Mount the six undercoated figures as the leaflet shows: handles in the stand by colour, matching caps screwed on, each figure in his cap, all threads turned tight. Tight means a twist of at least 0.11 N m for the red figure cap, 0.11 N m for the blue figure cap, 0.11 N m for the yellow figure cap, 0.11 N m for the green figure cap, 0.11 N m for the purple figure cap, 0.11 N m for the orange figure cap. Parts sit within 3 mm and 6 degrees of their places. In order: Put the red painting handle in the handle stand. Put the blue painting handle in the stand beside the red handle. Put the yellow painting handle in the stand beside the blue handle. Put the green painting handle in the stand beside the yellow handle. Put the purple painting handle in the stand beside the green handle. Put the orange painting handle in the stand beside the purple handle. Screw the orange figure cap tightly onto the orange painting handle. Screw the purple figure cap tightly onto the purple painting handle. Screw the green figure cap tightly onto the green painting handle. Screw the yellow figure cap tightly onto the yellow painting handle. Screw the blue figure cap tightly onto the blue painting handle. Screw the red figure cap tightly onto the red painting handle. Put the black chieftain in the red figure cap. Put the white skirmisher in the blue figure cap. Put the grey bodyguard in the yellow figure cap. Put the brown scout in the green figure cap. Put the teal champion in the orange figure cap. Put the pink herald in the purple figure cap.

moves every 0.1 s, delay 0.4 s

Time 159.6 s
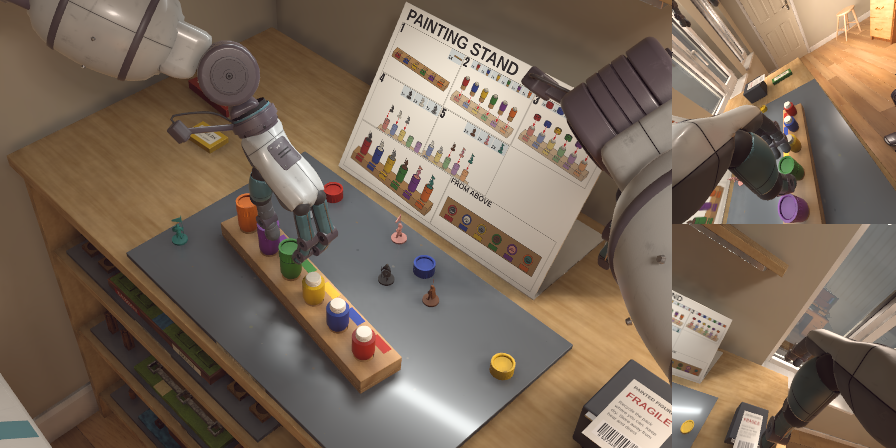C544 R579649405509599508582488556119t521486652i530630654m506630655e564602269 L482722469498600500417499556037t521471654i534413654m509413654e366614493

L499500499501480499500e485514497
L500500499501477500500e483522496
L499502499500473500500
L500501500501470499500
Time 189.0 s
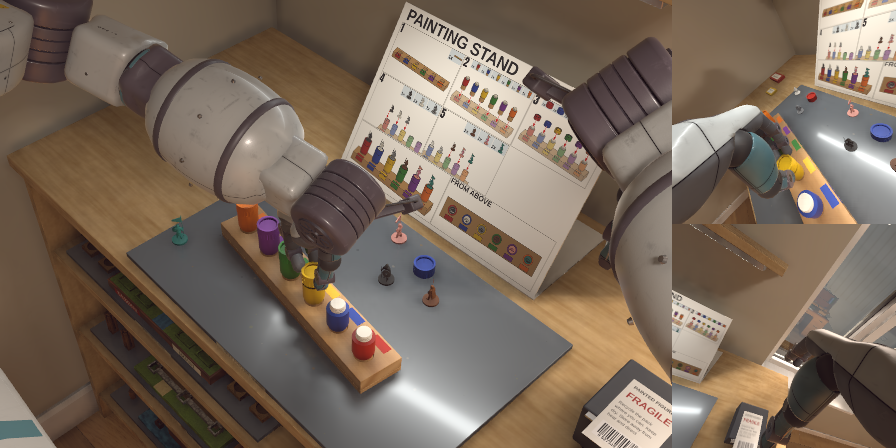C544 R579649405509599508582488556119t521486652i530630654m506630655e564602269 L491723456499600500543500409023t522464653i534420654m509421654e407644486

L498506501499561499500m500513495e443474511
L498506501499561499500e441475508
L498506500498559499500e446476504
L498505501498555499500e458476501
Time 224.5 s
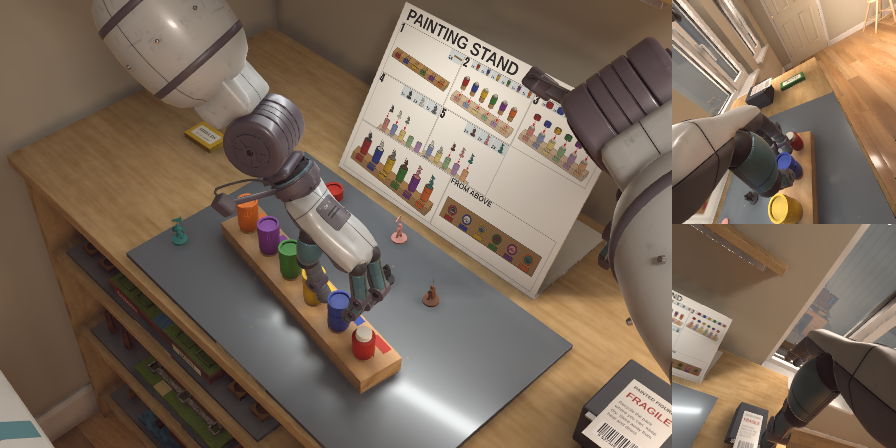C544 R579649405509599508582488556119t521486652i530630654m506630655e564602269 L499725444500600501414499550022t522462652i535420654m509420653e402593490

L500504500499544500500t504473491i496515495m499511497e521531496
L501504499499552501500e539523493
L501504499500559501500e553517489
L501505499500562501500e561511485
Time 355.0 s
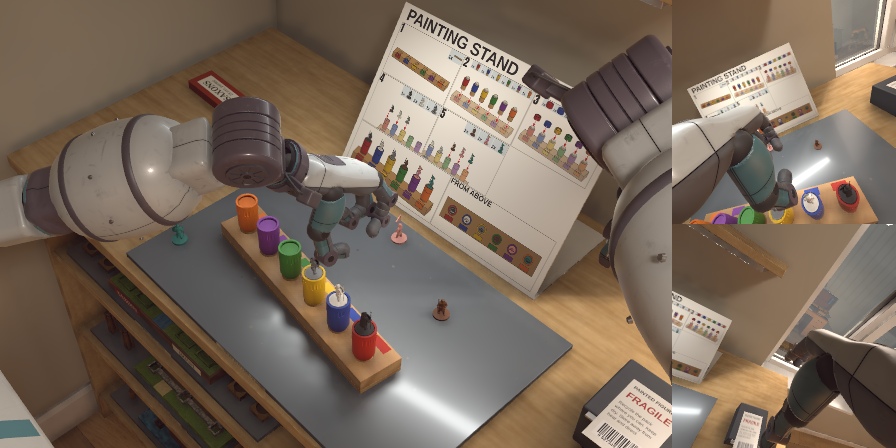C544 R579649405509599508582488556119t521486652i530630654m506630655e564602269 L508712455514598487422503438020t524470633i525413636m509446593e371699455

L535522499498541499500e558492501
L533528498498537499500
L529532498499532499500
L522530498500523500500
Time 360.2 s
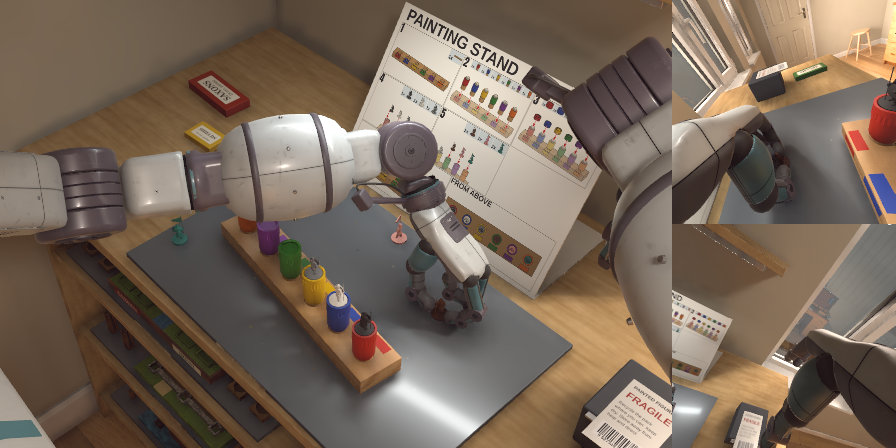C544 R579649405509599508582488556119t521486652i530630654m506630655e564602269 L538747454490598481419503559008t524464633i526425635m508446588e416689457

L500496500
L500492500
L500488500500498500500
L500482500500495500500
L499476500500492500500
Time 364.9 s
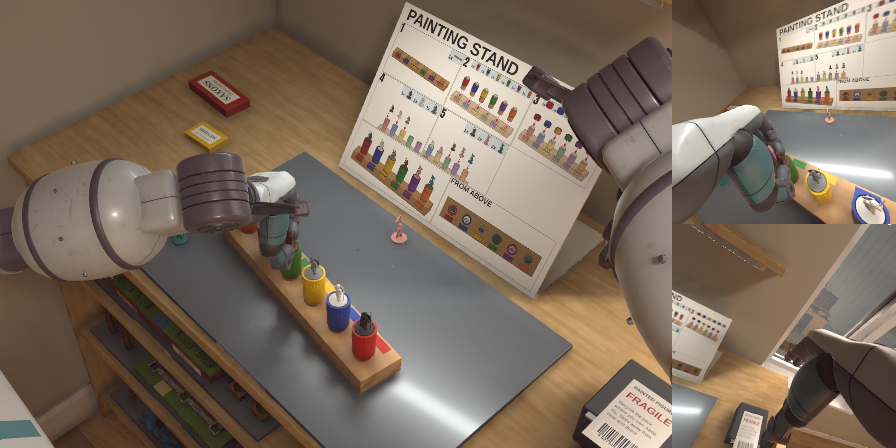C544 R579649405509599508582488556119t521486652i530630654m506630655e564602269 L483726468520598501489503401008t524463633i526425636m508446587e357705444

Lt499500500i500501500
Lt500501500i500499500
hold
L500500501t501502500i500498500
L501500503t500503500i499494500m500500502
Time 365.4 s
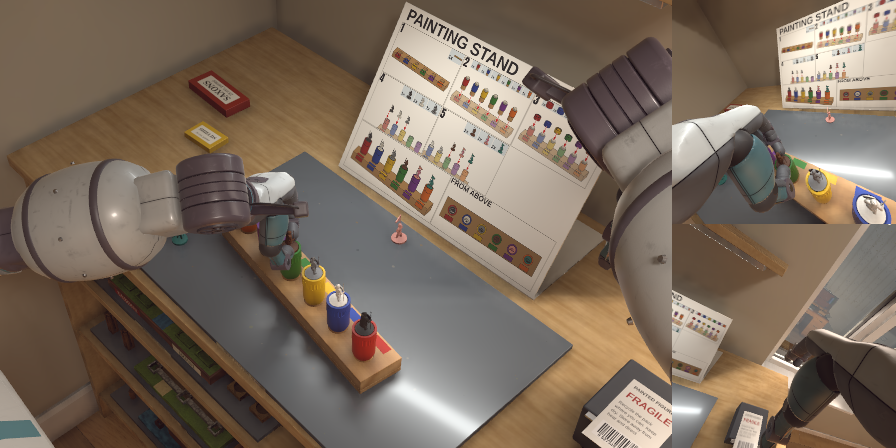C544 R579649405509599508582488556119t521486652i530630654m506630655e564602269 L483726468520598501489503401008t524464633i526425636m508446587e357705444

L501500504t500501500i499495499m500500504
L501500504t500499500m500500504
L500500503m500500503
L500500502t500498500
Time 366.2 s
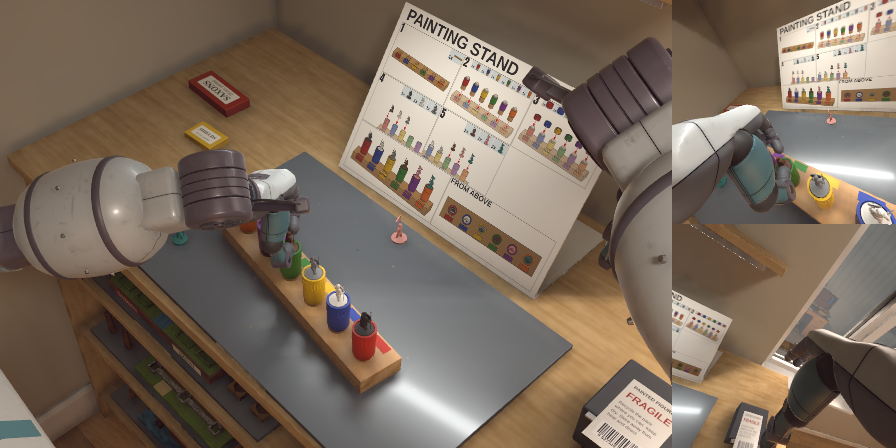C544 R579649405509599508582488556119t521486652i530630654m506630655e564602269 L483726470520598501489503401012t524465633i526419635m508446592e357705445

L501497495t500507500i499495500
L498492498
L491487504500499500500t500503500m500500501
L478486511500498500500i500499500
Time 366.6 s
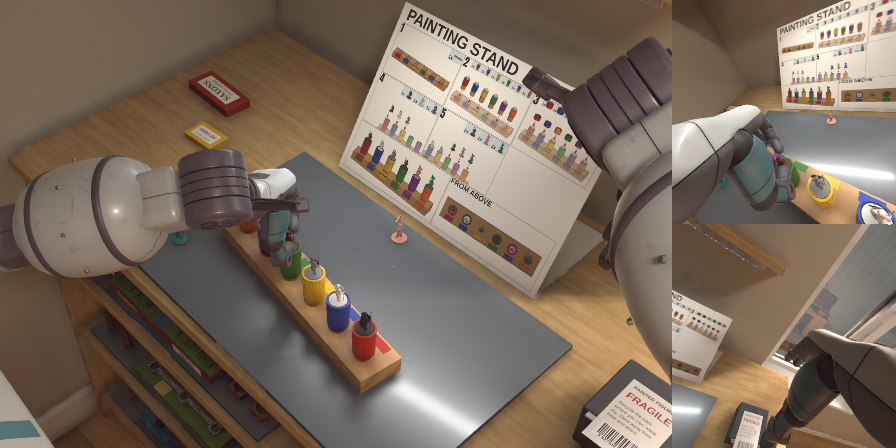C544 R579649405509599508582488556119t521486652i530630654m506630655e564602269 L483726470520598501489503401012t524464633i526419635m508446592e357705445

L466489517500498500500e467484508
L456495523500497500500e455479507
L451499526500496500500e448476504
L449506526499496500500e446474500
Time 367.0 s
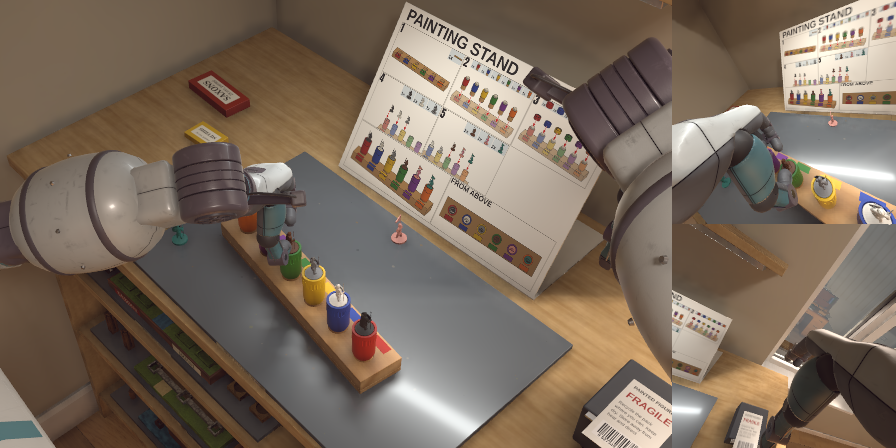C544 R579649405509599508582488556119t521486652i530630654m506630655e564602269 L481722470520598501490503401020t524470633i525414635m508446593e356704445

L450510526499497500500e446472498
L452515525500497500500e449473495
L456519523501497500500e455474493
L465520518
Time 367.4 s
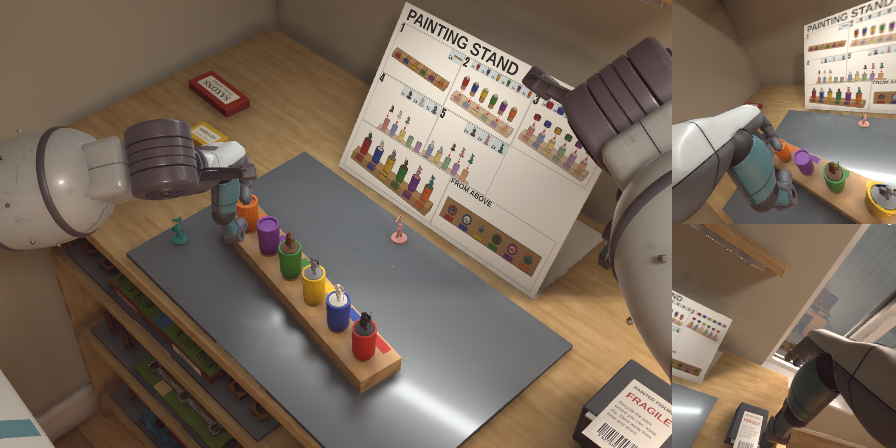C544 R579649405509599508582488556119t521486652i530630654m506630655e564602269 L463720480521598502495503400020t524470633i525414635m508446593e340697448

L475518514500499500500
L484514508
L491509504500499500500
L497504502
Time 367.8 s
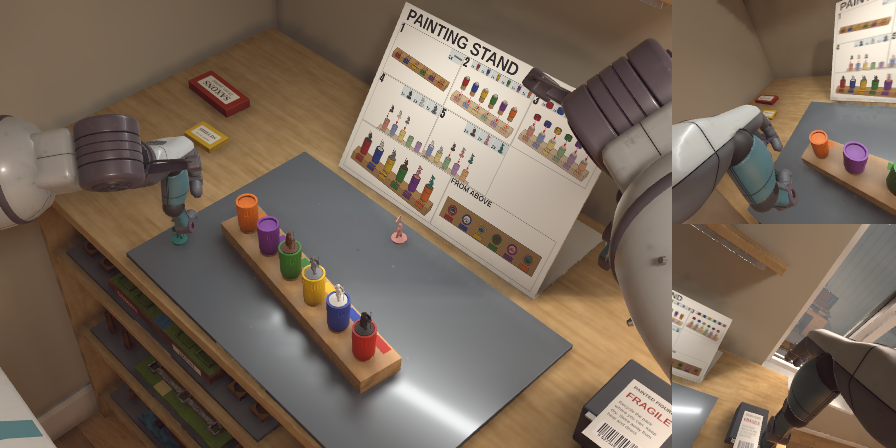C544 R579649405509599508582488556119t521486652i530630654m506630655e564602269 L444727490521598502498503400020t524470633i525413635m508446593e319686446

hold
hold
hold
hold
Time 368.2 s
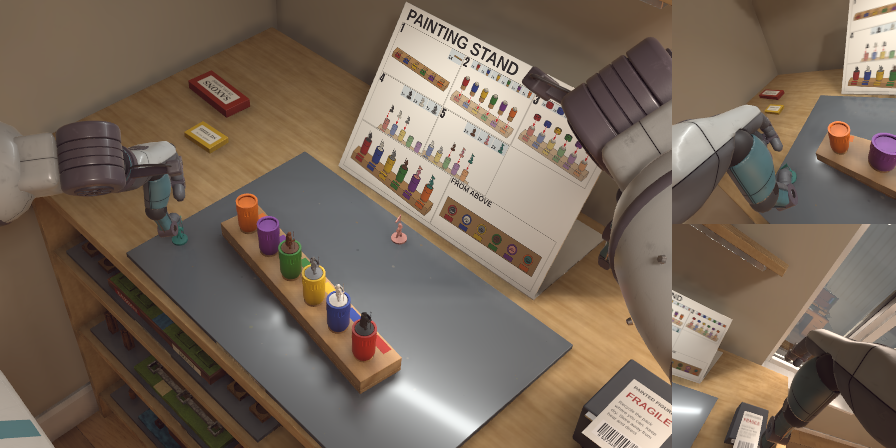C544 R579649405509599508582488556119t521486652i530630654m506630655e564602269 L438732493521598502499502400020t524470633i525413635m508446593e312681444

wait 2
L499506500
L499512501
L499520501
L500523501
L500524500e502507494
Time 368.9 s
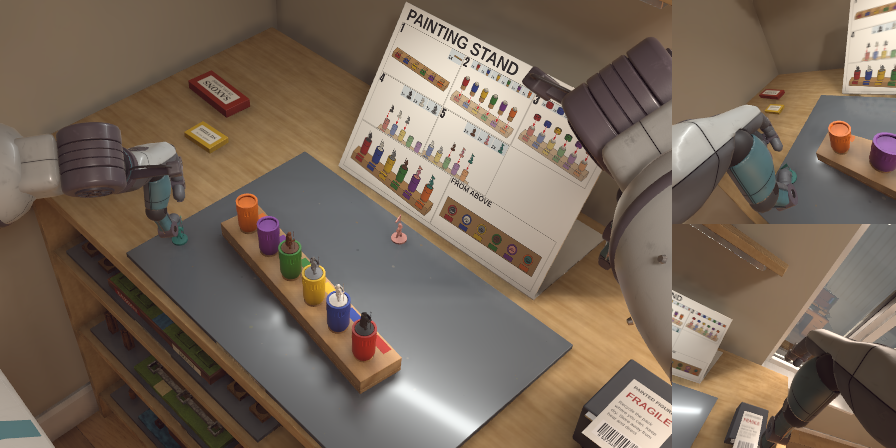C544 R579649405509599508582488556119t521486652i530630654m506630655e564602269 L438732493521598503499503400020t524470633i525413635m508446593e312682444

L500521499
L500516500
L499512499
L499509500
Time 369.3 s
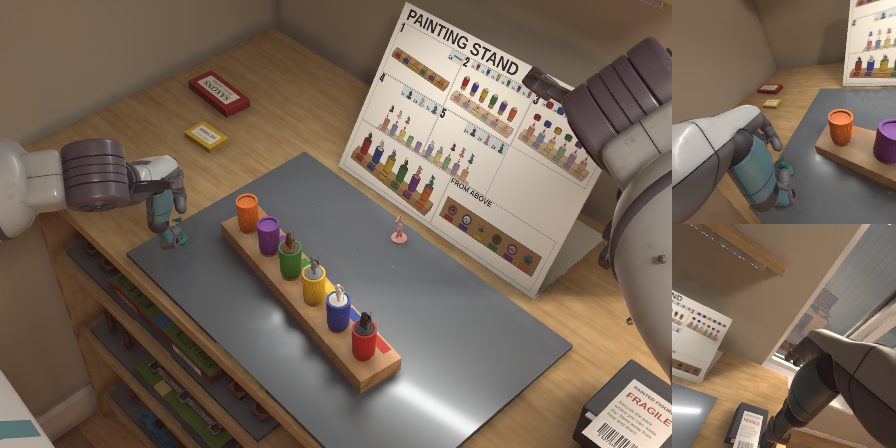C544 R579649405509599508582488556119t521486652i530630654m506630655e564602269 L438740493521598502499502400020t524470633i525413635m508446593e313684441

L500506500
L500504500
hold
hold
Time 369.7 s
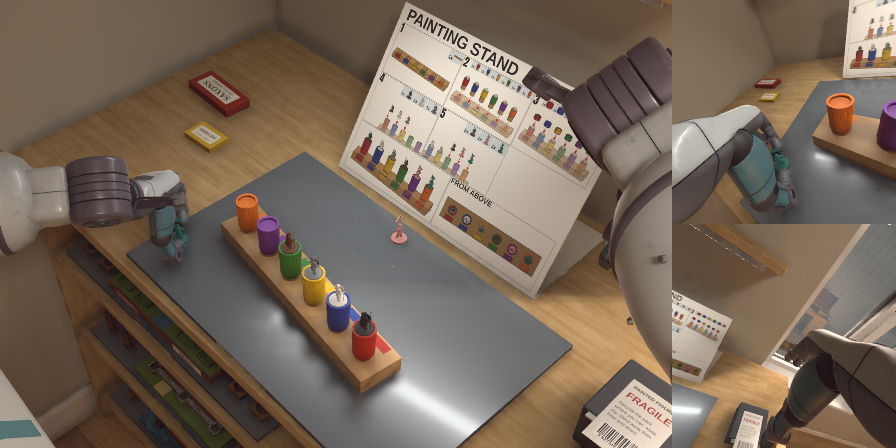C544 R579649405509599508582488556119t521486652i530630654m506630655e564602269 L438747493521598502499503400020t524470633i525413635m508446593e313687439

hold
Lt500501501
L500501501t500497501i500504500
Lt500494501i501507500
L500500501t500490500i501510500
Lt500490500i501505500
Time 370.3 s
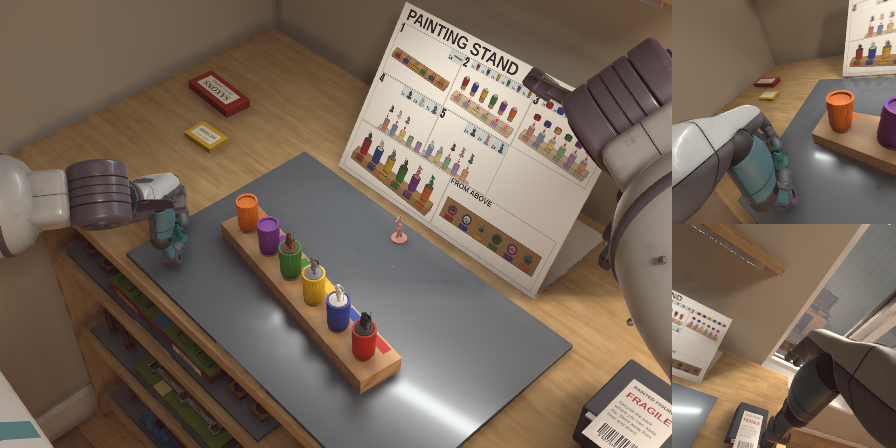C544 R579649405509599508582488556119t521486652i530630654m506630655e564602269 L438747493521598502499502400019t524470633i525413635m508446593e313687439

Lt500496500
Lt500504499i500501499m500500498
Lt500505499i500502499m500500497
Lt500503499i500503499m500500496
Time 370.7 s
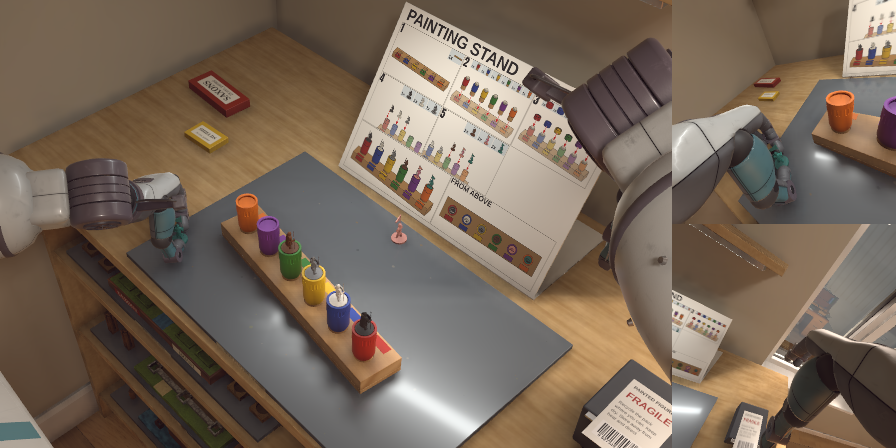C544 R579649405509599508582488556119t521486652i530630654m506630655e564602269 L438747493521598502499502400008t524463633i526422635m508446593e313687439

Lm500500497
Lm500500497
Lt500498501i500500501m500500504
Lt500496501
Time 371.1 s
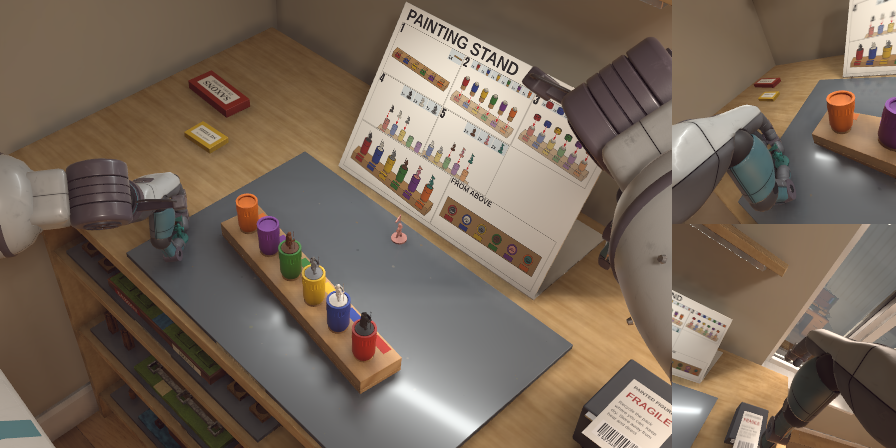C544 R579649405509599508582488556119t521486652i530630654m506630655e564602269 L438747493521598502499503400010t524465633i526423635m508446591e313687439

Lt500496501
Lt500499500
L500501500t500499499i500503499m500500498
Lm500500497
Lt500498499m500500496
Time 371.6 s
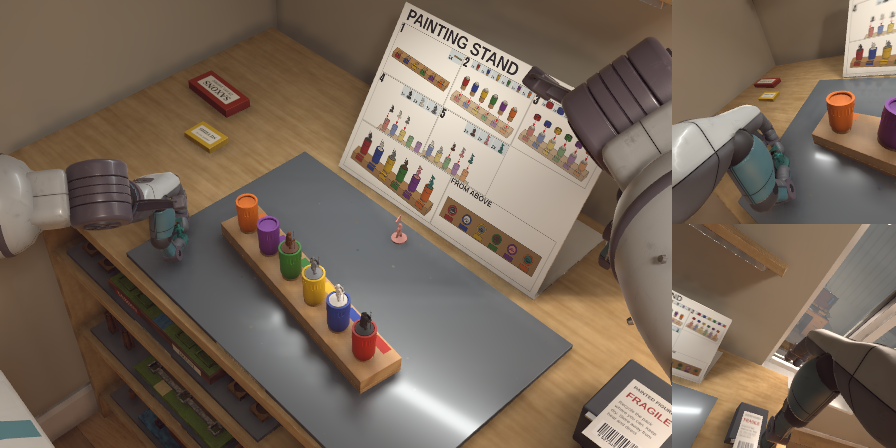C544 R579649405509599508582488556119t521486652i530630654m506630655e564602269 L438747493521598502499503400008t524464633i527424636m508446592e313687439

Lm500500497
Lm500500497
hold
hold
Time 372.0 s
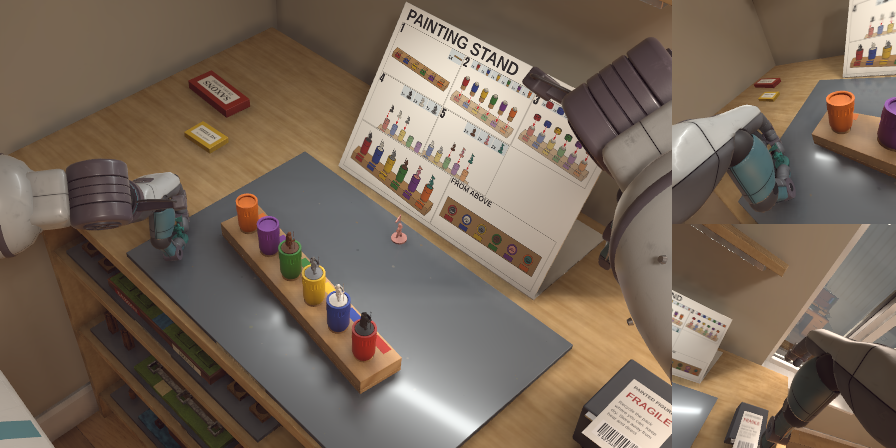C544 R579649405509599508582488556119t521486652i530630654m506630655e564602269 L438747493521598503499503400008t524463633i526424636m509446591e313687439

L500500500
L500499500
L500497500
L500494500
L500491500
L501487500500501500500
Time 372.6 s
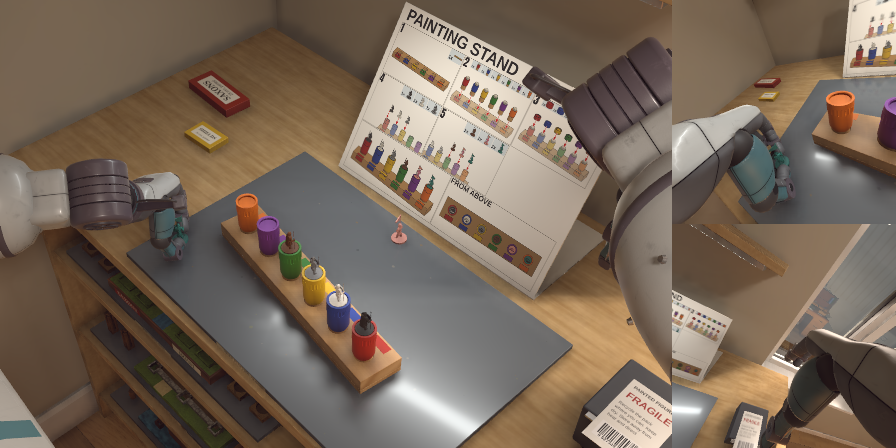C544 R579649405509599508582488556119t521486652i530630654m506630655e564602269 L438747493521598502499503400008t524463633i526424636m509446587e313687439

L503481500500503500500e498489511
L506475500500506500500e497483516
L511471501500512500500
L516467501500518500500
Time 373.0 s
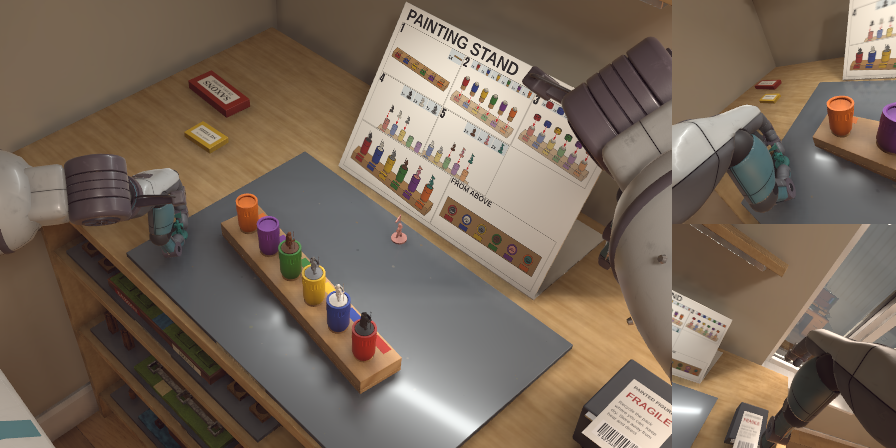C544 R579649405509599508582488556119t521486652i530630654m506630655e564602269 L438745493521598503499503400008t524463633i526424636m509446587e313686439

L521469501500524500500
L526473501499529500500
L530478501499533500500
L532482501499534500500
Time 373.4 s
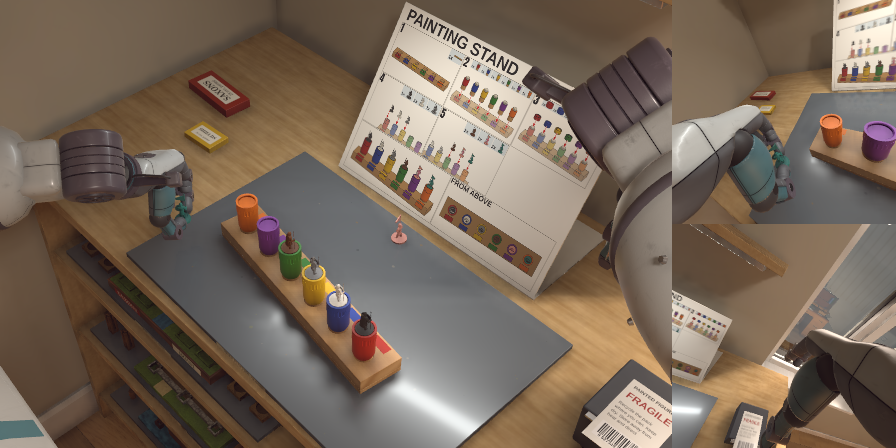C544 R579649405509599508582488556119t521486652i530630654m506630655e564602269 L441734493521598501487503401008t524463633i526424636m509446587e312680445

L532488501499534499500
L530492502499533499500
L525497502499528498500
L521501501499521498500
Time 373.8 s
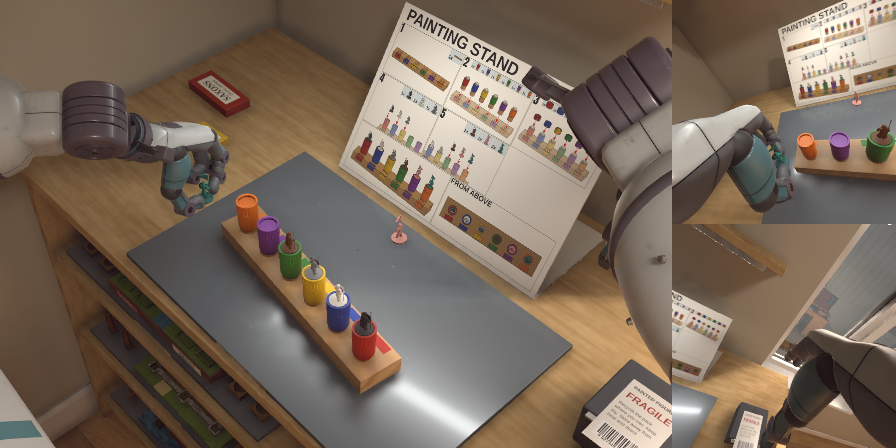C544 R579649405509599508582488556119t521486652i530630654m506630655e564602269 L452724493518598492449503414008t524463633i526424636m509446587e313666457

L514504500499514499500
L509503500499508499500
L504502500
L501501500500501499500
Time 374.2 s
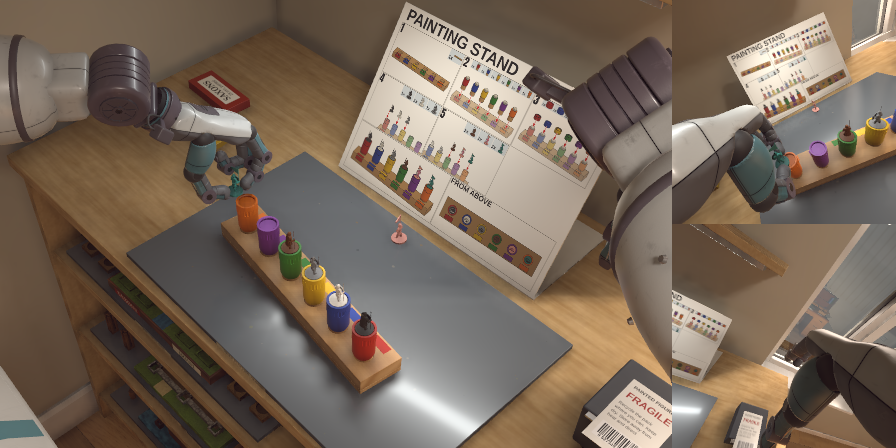C544 R579649405509599508582488556119t521486652i530630654m506630655e564602269 L463721493514598485418503442008t524463633i526424636m509446587e320659466

hold
hold
hold
hold
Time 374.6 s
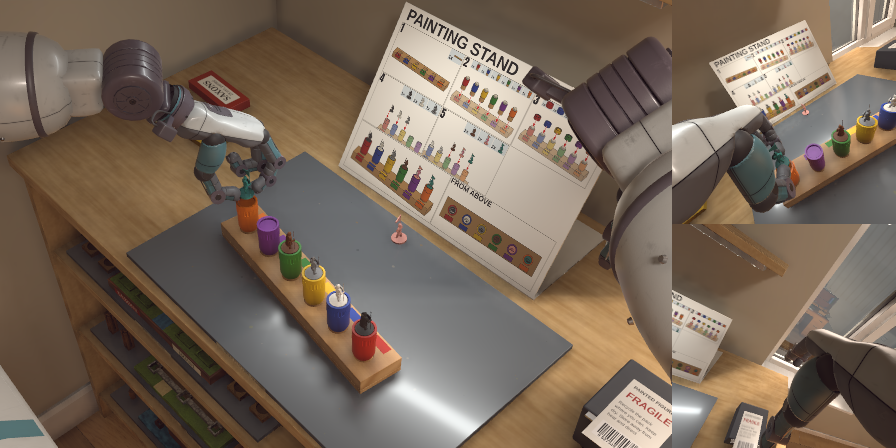C544 R579649405509599508582488556119t521486652i530630654m506630655e564602269 L466723493513598483413503451008t524463633i526424636m509446587e324660468

hold
L499503501
L499505501
L499507500
L499507500
L499507500
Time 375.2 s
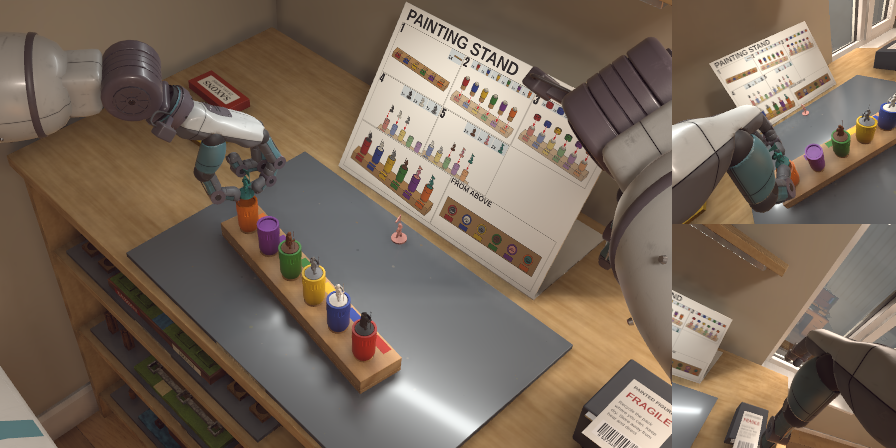C544 R579649405509599508582488556119t521486652i530630654m506630655e564602269 L466722493513598483413503451008t524463633i526424636m509446587e323660468

L500505500
hold
hold
hold
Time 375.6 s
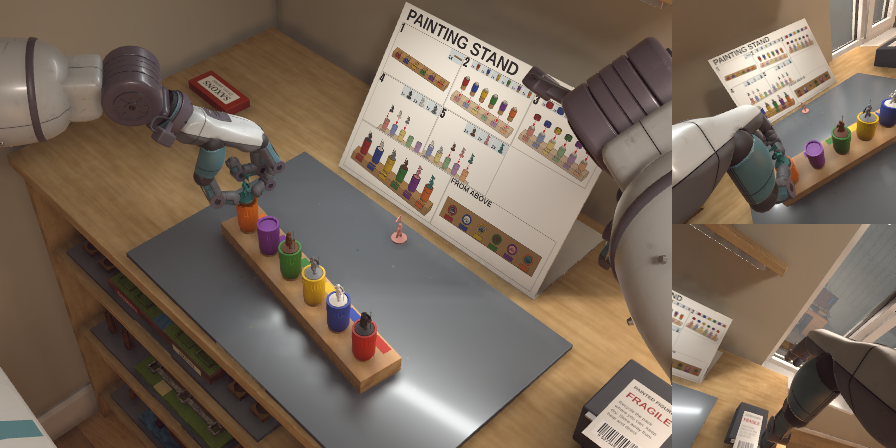C544 R579649405509599508582488556119t521486652i530630654m506630655e564602269 L466725493513598483413503451008t524463633i526424636m509446587e323661467

Lt500499500i500502499
Lt500500499i500501500
Lt500501500i500499500
Lt500501500
L501501501t500502500i500498500
L502501501t500503500i499495500m500500502
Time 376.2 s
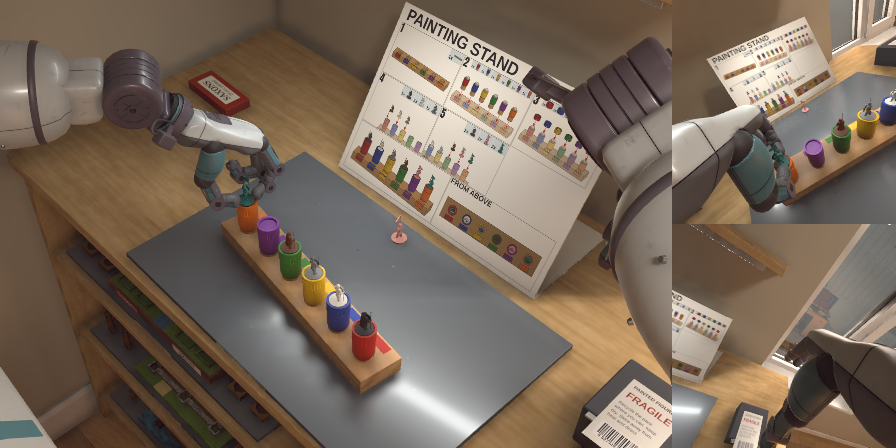C544 R579649405509599508582488556119t521486652i530630654m506630655e564602269 L466726493513598483413503451008t524463633i526424636m509446587e323662467

L503500502t500501500m500500504
L504500502m500500503
L503500502
L502500501m500500501
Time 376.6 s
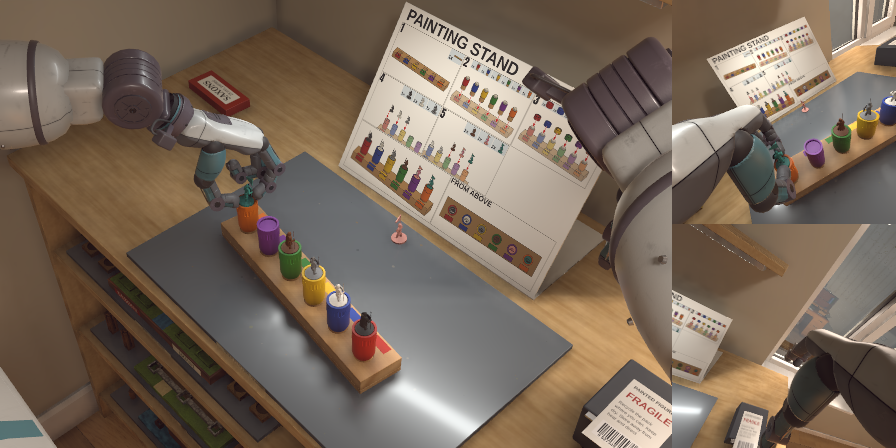C544 R579649405509599508582488556119t521486652i530630654m506630655e564602269 L466726493513598483413503451010t524465633i526423636m509446587e324662467

L501500501
hold
Lt500500501
hold
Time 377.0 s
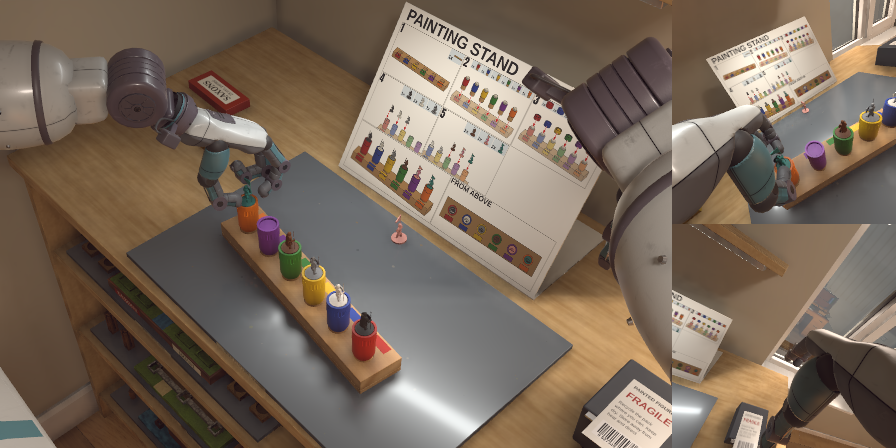C544 R579649405509599508582488556119t521486652i530630654m506630655e564602269 L467726494513598483413503451013t524466633i526419636m509446590e325663467

hold
L499499498t500504501i500496499m500500501
L497497496t500507502i500494499
L497491496t500508502m500500501
L499484498t500502499m500499501
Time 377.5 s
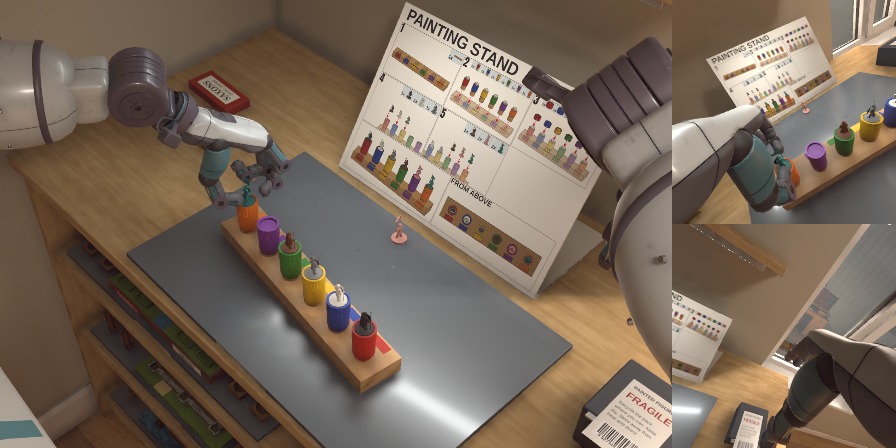C544 R579649405509599508582488556119t521486652i530630654m506630655e564602269 L467726494513598483413503451013t524466633i526419636m509446591e325663467

L501475500500499500500t500499498
L505469500500497500500t500498498m500500501
L515469500500489501500
L527474499499481501500t500499500
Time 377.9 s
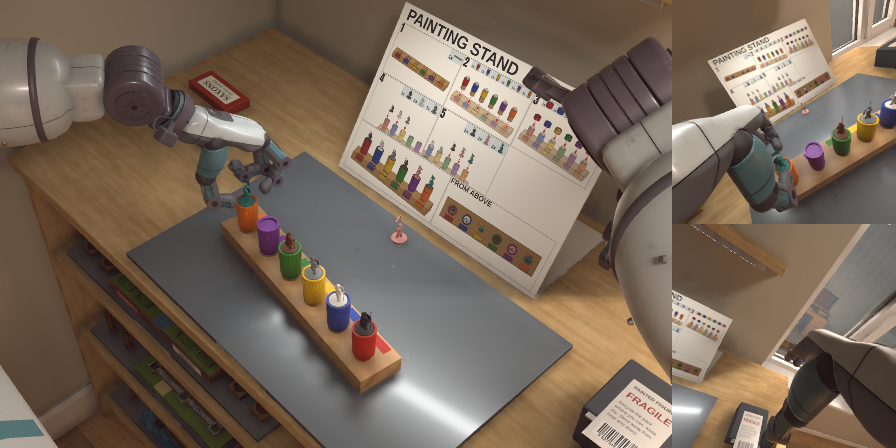C544 R579649405509599508582488556119t521486652i530630654m506630655e564602269 L466724493513598483413503451023t524473635i526413635m509446592e324662467

L537482500500473500500
L544488501500469500500
L547495500501467500500
L548499500501467501500
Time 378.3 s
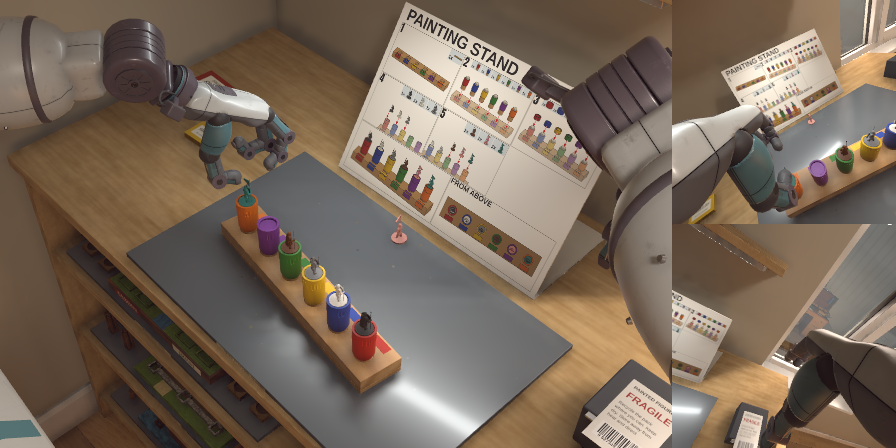C544 R579649405509599508582488556119t521486652i530630654m506630655e564602269 L470712493514598484418503443021t524471633i526413635m509446593e325660469

L548504499501467501500e581540489
L549507499501467501500e584532486
L549510499502468501500e584526483
L548513499502469501500e583521480
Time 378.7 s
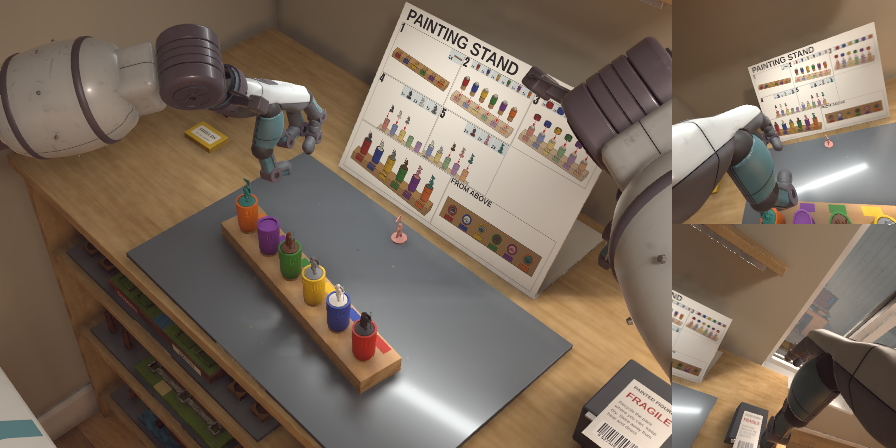C544 R579649405509599508582488556119t521486652i530630654m506630655e564602269 L487708493520598491449502414020t524470633i526413635m509446593e346678467

L545517499502471501500e577515479
L542518499501475501500
L534516499501481501500
L524515499501487501500
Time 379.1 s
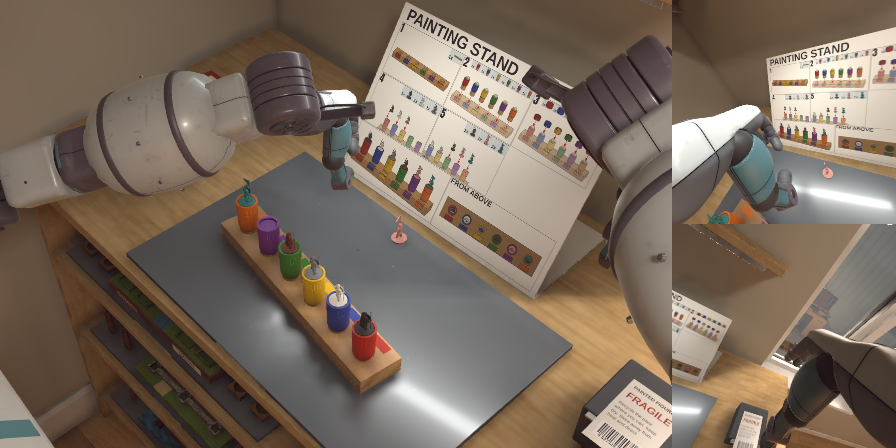C544 R579649405509599508582488556119t521486652i530630654m506630655e564602269 L507710494522598500491502400020t524470633i526413635m509446593e378692461

L515512499502492501500
L509508500501495500500
L504504500501498500500
hold
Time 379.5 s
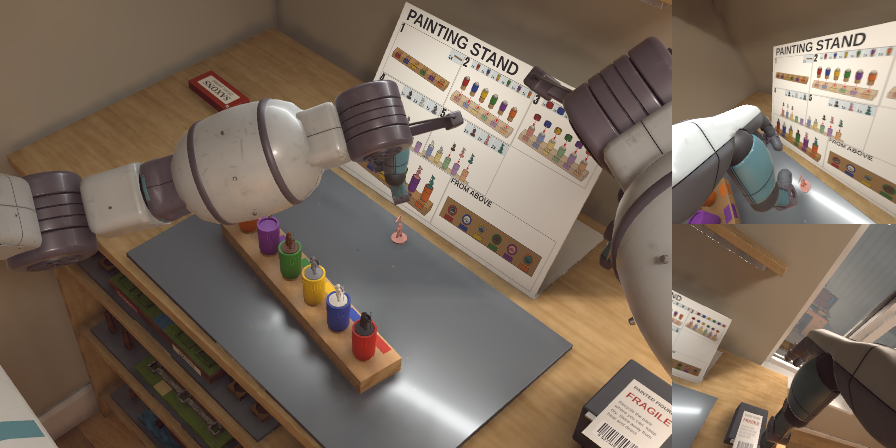C544 R579649405509599508582488556119t521486652i530630654m506630655e564602269 L522717494520598506523502403020t524470633i526413635m509446593e405697453

hold
hold
hold
hold
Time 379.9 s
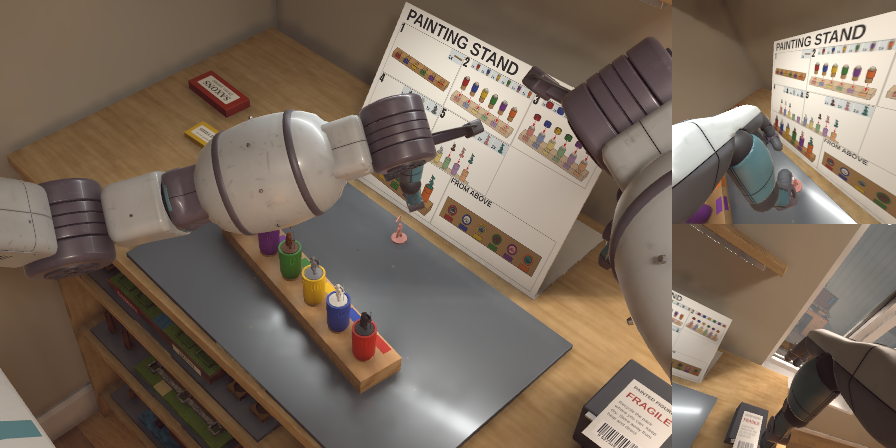C544 R579649405509599508582488556119t521486652i530630654m506630655e564602269 L525720494519598509529503404020t524470633i526413635m509446593e412697450

hold
Le498494508
Le495484519
Le493475528
L501499500e494471530
Le495470529
Le496469527
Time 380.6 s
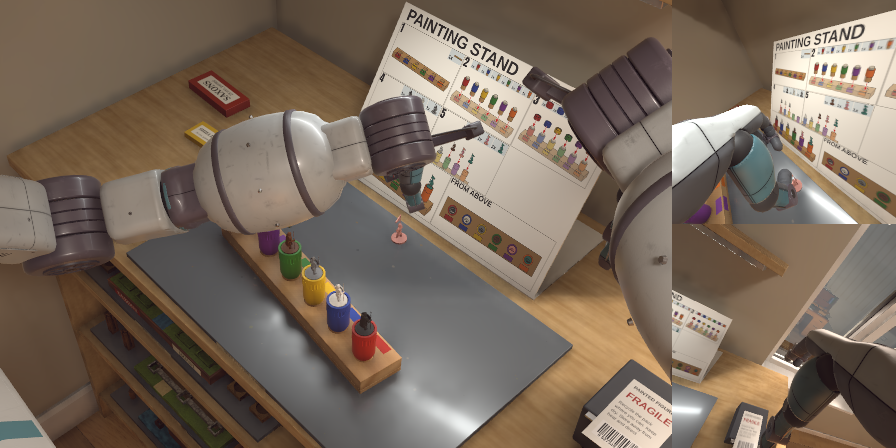C544 R579649405509599508582488556119t521486652i530630654m506630655e564602269 L525720493519598509528504404020t524470633i526413635m509446593e411697451

Le496468526
Le498467524
Le499467522
Le500466521
